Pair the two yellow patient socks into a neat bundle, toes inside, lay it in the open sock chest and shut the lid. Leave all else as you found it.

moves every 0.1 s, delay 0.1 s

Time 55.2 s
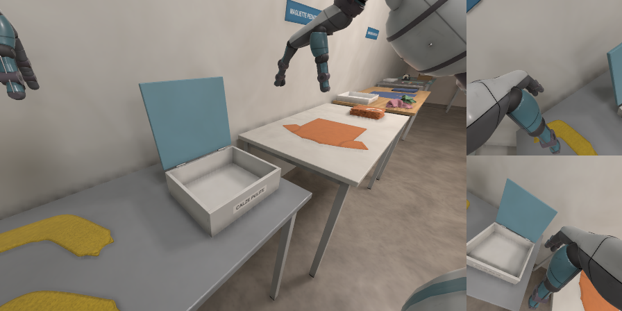C527 R547510388500600500438500578119t521486652i530630654m506630655e643526326 L392508350501600500563500422119t522514652i530370654m506370654e369502233 E461529

hold
E510502
E535508
E567515
E592521
E599522
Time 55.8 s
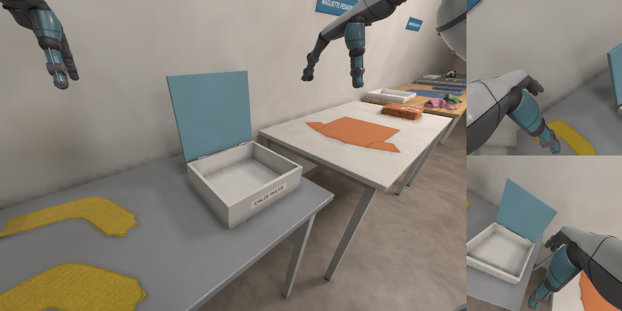C529 R579509375500600500456500590119t521486652i530630654m506630655e660525295 L420507371500600500545500411119t522514652i530370654m506370654e373501261 E473531

E583518
hold
hold
hold
hold
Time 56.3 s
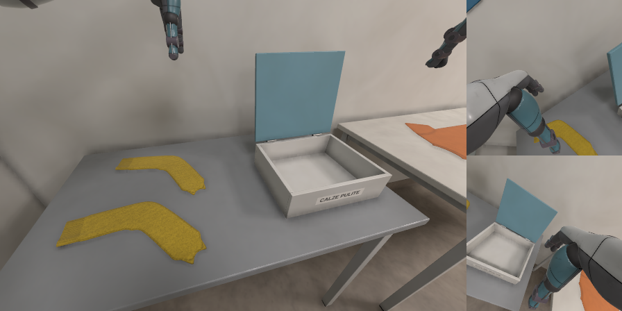C533 R617508347500600500483500599119t521486652i530630654m506630655e672524247 L463506388500600500518500402119t522514652i530370654m506370654e387500296 E490535

hold
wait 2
B500499502
B498496510
B494490524
B490483540
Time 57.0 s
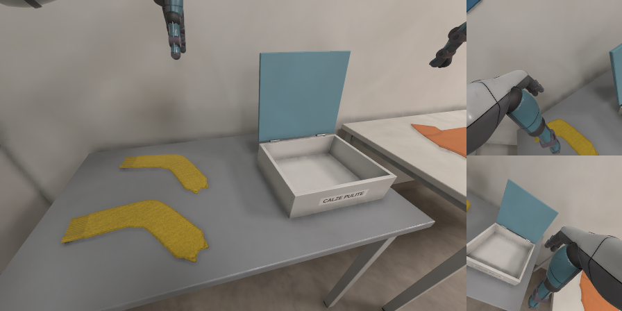C533 R618508347500600500483500599119t521486652i530630654m506630655e672524247 L464506388500600499518499402119t522514652i530370654m506370654e387500296 E490535

B487476553
B485472564
B484469571
B484467575
B484467574
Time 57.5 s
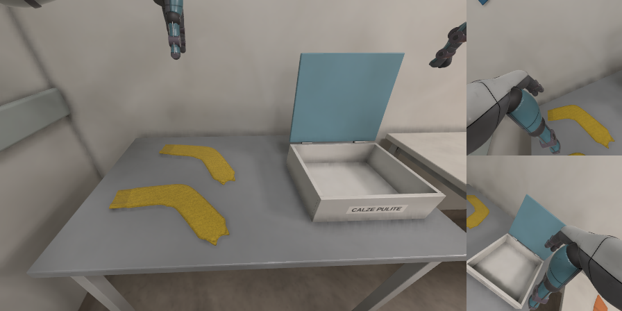C533 R618508347500600500483500599119t521486652i530630654m506630655e672524247 L464506388500600500518500402119t522514652i530370654m506370654e387500297 E490535

B485469571
B486472564
B488476554
B490482541
B494489526
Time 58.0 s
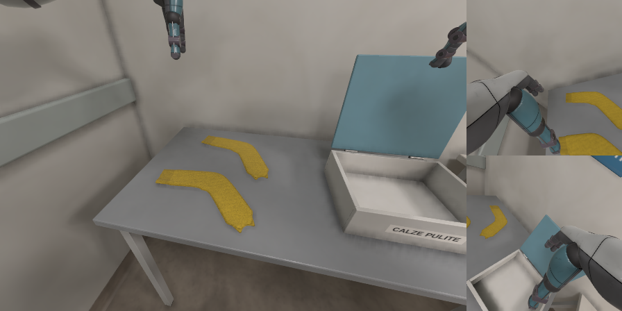C533 R618508347500600500483500599119t521486652i530630654m506630655e672524247 L464506388501600500518500402119t521514652i530370654m506370654e387500297 E490535

B498496511
hold
hold
hold
hold
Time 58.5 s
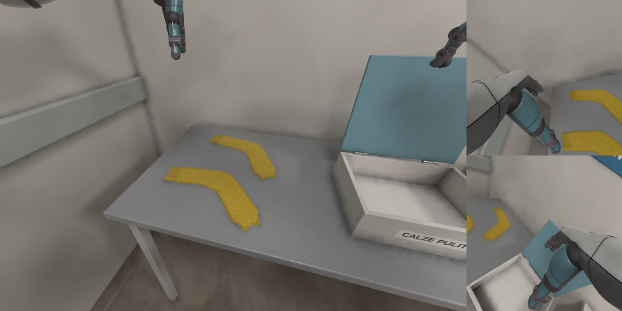C533 R618508347500600500483500599119t521486652i530630654m506630655e672524247 L464506388500600500518499402119t522514652i530370654m506370654e387500296 E490535

hold
hold
hold
R489509505500496500500t500501501i500499501m500498500 L502509507t500499500i500501500m500502500
R478520511500492500500t500505501i500495501m500495500 L504519513t500495501i500505501m500505500
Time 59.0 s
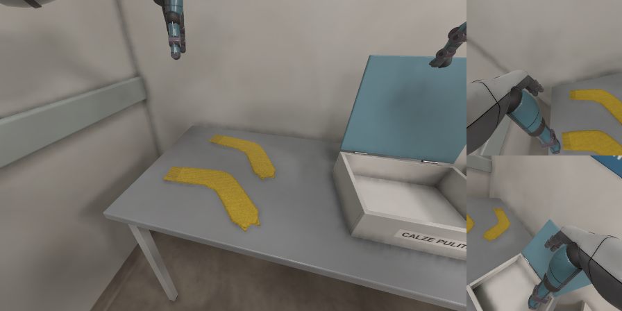C533 R616509348499600500481500598119t521487652i530629654m506630654e672524247 L464507389500600500518500402119t522513652i530371654m506370654e387501297 E490535

R468529516500489500500t500508501i500492501m500492500 L507531521500501500500t500492501i500508501m500508500
R463534519500487500500t500511501i500491500m500490500 L507536525t500490501i500509501m500510500
R461536520500486500500t500512501i500495499m500489500 L508539527500501500500t500490500i500510500m500511500e508518510
R460536519500486501500i500497498m500489500 L508538526t500490500i500510500m500511500e509517510
R460535518501486501500i500496499m500489500 L509538525501501500500t500490500i500510500m500511500e510516511
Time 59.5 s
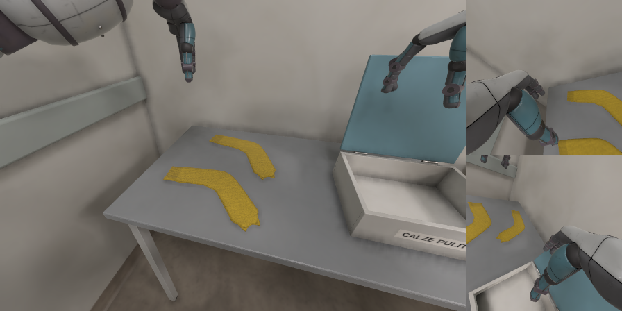C533 R598526357501600499460501591092t521502655i530616655m506615654e670515249 L468525401500600499516499401093t522499653i530386655m506385654e392510302 E490535

R460535519501486501500t500501498i500493499m500489500 L508538526501501500500t500489500i500510500m500511500
R460536520501486501500t500505499i500491500m500489500 L509538526t500489500i500511500m500511500
R460536520500486502500t500508500i500490500m500489500 L508538527501501500500t500489500i500510500m500511500
R461536519500486502500t500510500i500489500m500489500 L508539527t500490500i500510500m500511500
R461536519501486501500t500511500i500489500m500489500 L508538526501501500500t500490500i500510500m500511500e515516510
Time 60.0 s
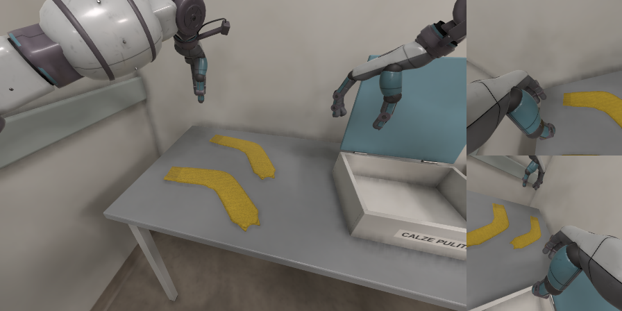C533 R577544367501600499438501578069t521510654i530602655m506597655e663498258 L472545415500600499515499401060t522482653i530402655m506403654e399520308 E490535

R460536520501486501500t500510500i500489500m500489500e480483534 L509538526t500491500i500506500m500505500
R460535520501487501500t500510500i500489500m500495500 L509538526501501500500t500493500i500506500m500505500
R461537520501487501500t500510500i500495500m500495500 L509540526t500498500
R460535520501486501500t500510500i500495500 L509538527501501499500t500502500i500502500m500501500e519516509
R461536519500485501500t500502499 L509538526t500495499i500505499m500502499
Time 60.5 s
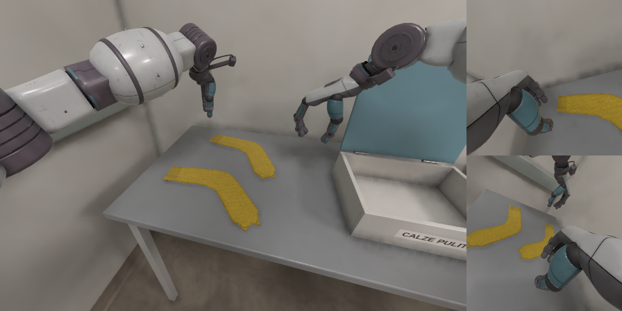C533 R556562377501600499421501561041t521526654i530589655m506586655e651490278 L477565429500600499513499401043t522475653i530411655m506411654e409528313 E490535

R461536519501485501500t501512498i500488498m500494499 L508537526501501500500t500499500i500501500m500501500
R461537520501486501500t500502500i500498500m499500500 L509538526t500498500i500502500
R462538519501486501500t500503500i500498500m500499500 L509537527501501500500i500498500
R466537517500488501500t499498501i500504501m500503501 L508534525
R471535515500491501500m500502500 L507528521e527510506
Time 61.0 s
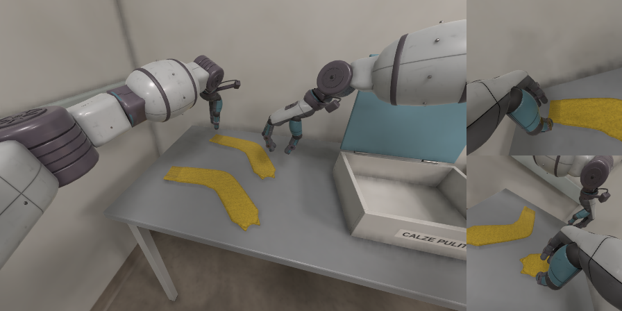C533 R537582386501600499408501539032t522531653i530583654m506584655e636495300 L481584442500600499511499401040t522472653i530412655m506412654e424538318 E490535

R477528511501494501500m500501500 L506521516
R484520507501495501500 L504513511
R492511503 L502507505
hold
L500499500
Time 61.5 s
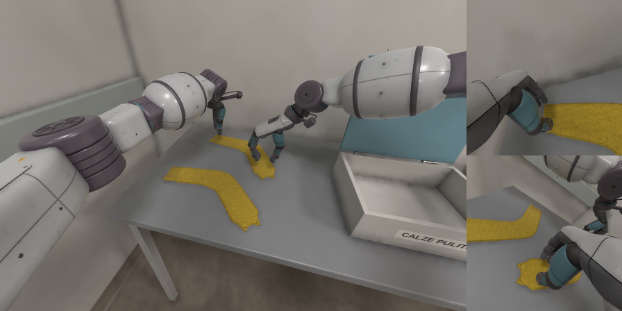C533 R529591390500600499405501532034t521530653i530585655m506585655e629500308 L483592448500600500511500401040t522472653i530412654m506412654e431541319 E490535

L500499500500501500500
L500500500
L500501500500500500500
hold
hold
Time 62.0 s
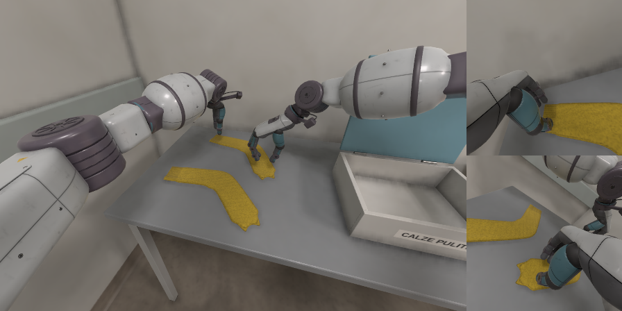C533 R529591390500600500405500532034t521530653i530585655m506585655e630500308 L483592448500600500511500401040t522472653i530412654m506412654e431541320 E490535

R500501500 L500500500
R500509500 L501508500
R500517500 L501516500
R501521500 L501521499
R501520500501500500500 L501519500
R500516500 L501517499
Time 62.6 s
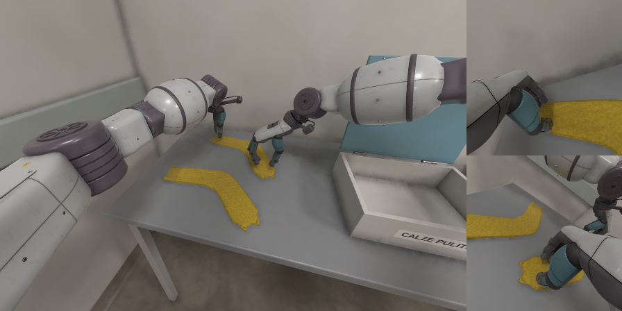C533 R530598390500600500405500532034t521530653i530585655m506585655e629504309 L483598447500600500511500401040t522472653i530412654m506412654e431545319 E490535

R500513499 L501512499
R500508500 L500507499
R500505500 L500505500
L500504501
R501504500 L500504501
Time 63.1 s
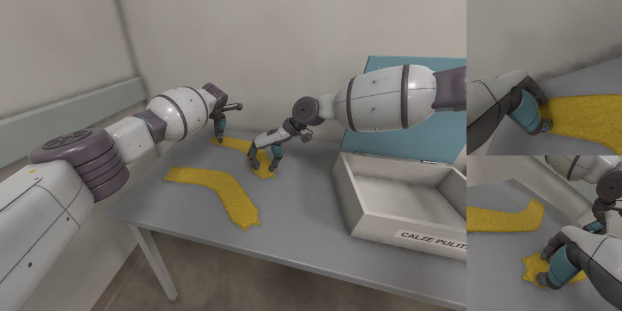C533 R529602390501600501405500532034t521530653i530585655m506585654e629505311 L484603447500600500511500401040t522472653i530412654m506412654e432547320 E490535

R501503500500500501500 L500505501
hold
Rt501500500m500501500 Lt499500500
Lm500499500
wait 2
Rt501501500i500498500m500499500 Lt500499500
Rt501505500i500495500m500496500 Lt500496500i500504500m500504500
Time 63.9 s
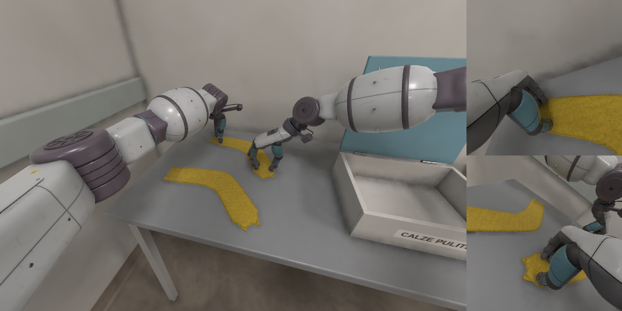C533 R530602390500600501405500532034t521531653i530585655m506585654e629505310 L484603447500600500511500401040t521473653i530412654m506412654e432547320 E490535

Ri500494500m500495500 Lt500495500
Ri500494500m500495500 Li500504500m500504500
Rt500504500i500494500m500495500 Lt500496500i500504500m500504500
Rt500504500i500494500m500495500 Lt500496500i500504500m500504500
Rt500504500i500494500m500495500 Lt500496500i500504500m500504500
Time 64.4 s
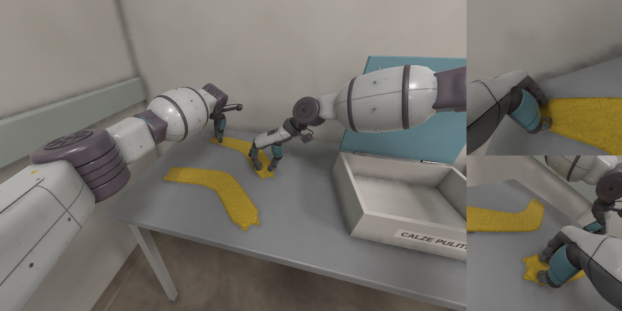C533 R530602390500600501405500532020t521536653i529576655m506578655e629505310 L484603447500600500511500401029t521468653i529418654m506418654e432547320 E490535

Rt500505500i500494500m500495500 Lt500496500i500504500m500504500
Rt500505500i500494500m500495500 Lt500496500i500504500m500504500
Rt500505500i500493500m500495500 Lt500495500i500504500m500504500
Rt500505500i500493500m500495500 Lt500495500i500504500m500504500
Rt500505500i500493499m500494500 Lt500495500i500504500m500504500
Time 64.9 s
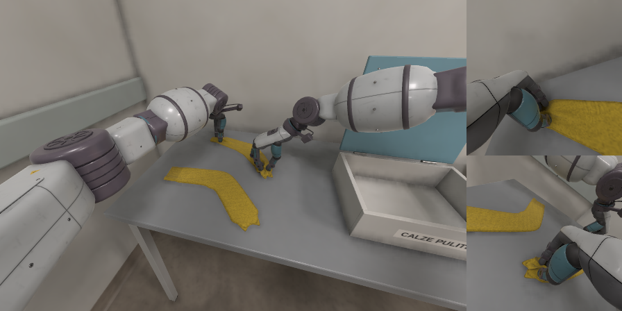C533 R530602390500600501405500532006t521542653i530567656m506571655e629505310 L484603447500600500511500401018t521462653i529424654m506424654e432547320 E490535

Rt500505500i500494499m500494500 Lt500495500i500504500m500504501
Rt500506500m500494500 Lt500494499i500504500m500504500
R500504501t500502499m500494499 Lt500494500i500505500m500504500
Rt501508498i500495498m500497498 Lt500494500i500505500m500505500
Rt502522493i499486495m501493496 Lt500495500i500505500
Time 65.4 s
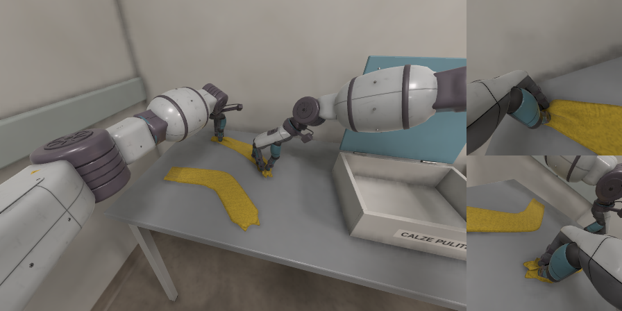C533 R529602390500600501405500532000t521543654i530562655m505565655e629505311 L484603447500600500511500401005t521456654i529431655m506431654e432547320 E490535

Rt504535486i499479490m501489494 Lt500494499i500505500m500505500
Rt505540482i498475488m501487493 Lt500493499i500505500m500505500
Li500505500m500505500
Lt500496499i500505499m500501500
L499505500t502481493i500513495m500505497
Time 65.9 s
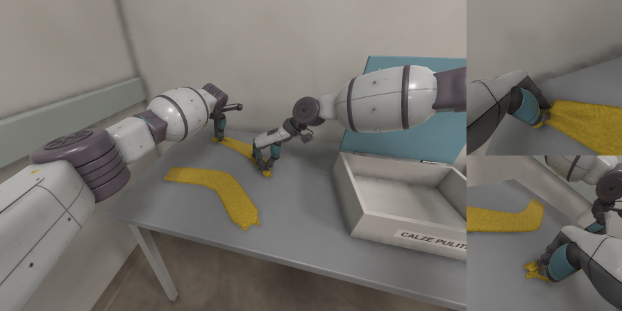C533 R530602390500600501405500532000t521547653i531562655m505562653e629505311 L484603447500600500511500401000t521454654i529435656m506437655e432547320 E490535

Lt504467487i499522491m500510495
Rm502490495 Lt505461482i498526487m501512494
hold
Lt505461482i498527487
L500504501
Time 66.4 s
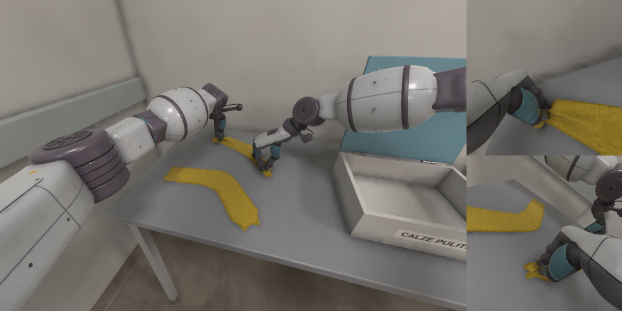C533 R530602390500600501405499532000t521547653i531562655m505562654e629505311 L484603447500600500511500401000t522452654i531435655m507439654e431547320 E490535

R501495501 L501496501i497527487
R501484503 L501486501
R500472505 L503473500
R500465504 L505464499
R501462504499500500500 L505460499
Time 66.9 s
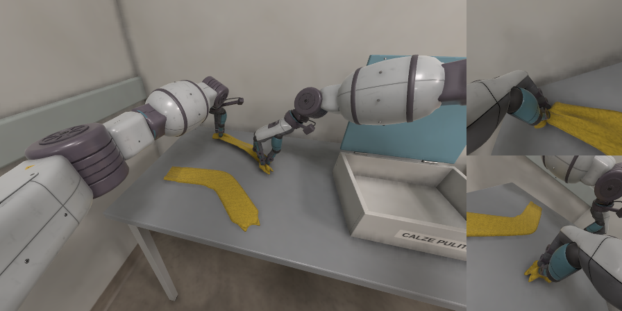C533 R530592391500600501405499532000t521548653i531562655m505561653e630502308 L485593447500600500511500401000t522452654i531435655m507439654e432543320 E490535

R501462505 L505462500500501500500e504478502
R501464506 L505464501
R500467505 L504467500
R500473504 L504472500
R500480503 L503479500
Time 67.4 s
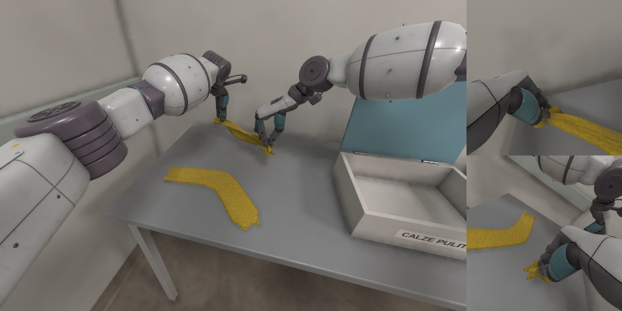C533 R530574394499600500405500532000t521548653i531562655m505561653e630496306 L487575447500600500510500401000t522452654i531435655m507439654e434533320 E490535

R501489502 L502489500
hold
hold
hold
hold
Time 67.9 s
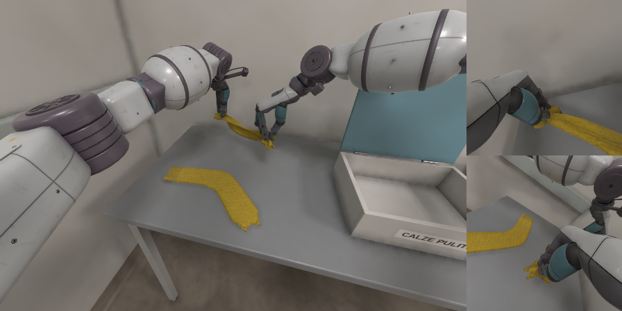C533 R530571394500600500405500532000t521548653i531562655m505561653e629495306 L488572447500600500510500401000t522452654i531435655m507439654e435531320 E490535

hold
hold
R496500491500499500500 L494499488500498500500
R492499481500497500500 L487499475500496500500
R488498471500495500500 L478498462500495500500e445501488
R485497465500494500500 L475497455500494500500
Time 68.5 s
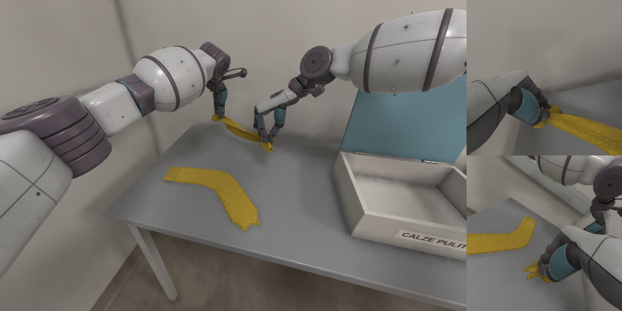C533 R527571387500600500404500529000t521548653i531562655m505561653e631494304 L484572438500600500515500401000t522452654i531435655m507439654e421532317 E490535

R485498463500493500500 L474497452500493500500
R486498463500493500500i497475488e504492492 L476499452499493500500
R486498464499494500500e503492493 L475499452498493500500
R486498464499494500500 L475499452498494500500
R486500464500493500500 L474498452499493500500e458499477
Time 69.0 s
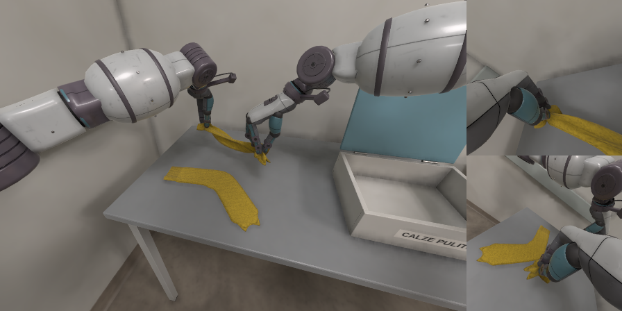C533 R520570368500600500402500517000t521548653i530561655m505561653e634491300 L471571413499600501526501404000t522452654i531435655m507439654e395534307 E490535

R486502465500493500500 L475500452499493500500e463499478
R486506467499494500500 L477505456498494500500e466502478
R487511471499495500500 L479513462498495500500e471506480
R489522477 L483523473e478511484
R490528484 L488528483e485513488
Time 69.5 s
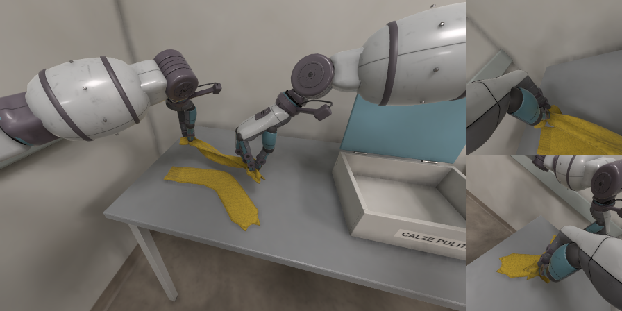C533 R513574352500600500400500508000t521548653i530561655m505561653e634490300 L460575393500600501535501406000t522452654i531435655m507439654e378536297 E490535

R490530486 L489531487e486515488
R490529485 L488530486e485514487
R490527483 L486528484e485514486
R489526483 L487526485e486514486
R492525486 L489525489e487512487
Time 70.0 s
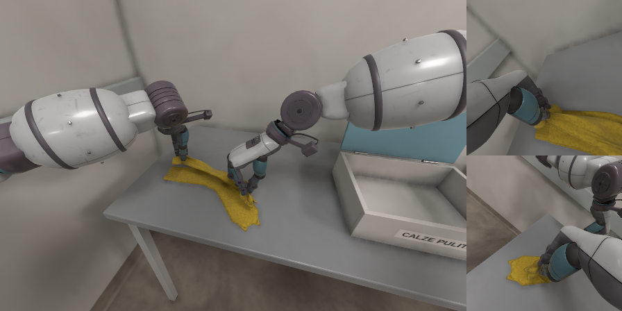C533 R507590344500600500400500508000t520548653i530561655m505561653e629491304 L453590385499600500535500406000t522452654i531435655m507439654e370544290 E490535

R495525490 L492526492e492511491
R498523494 L494523496e495510494
R499519496 L497520498e497509496
R500512498 L498511499
hold
